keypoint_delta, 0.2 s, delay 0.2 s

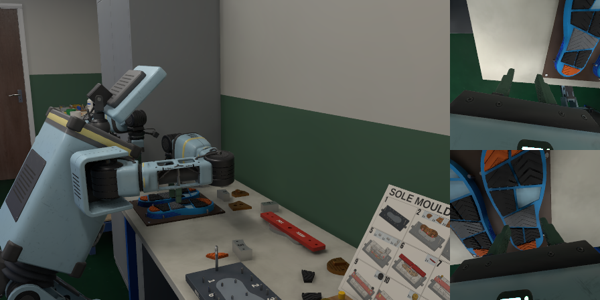R -194 519 1574, -1 100 0, 45 1 -89, 61. L -377 460 1813, 1 100 0, 29 0 -96, 44. Base. Camera 584, 0 21 98, 100 1 0

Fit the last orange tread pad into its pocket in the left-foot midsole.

R550485416508501497495500501 L500500499 B500500500
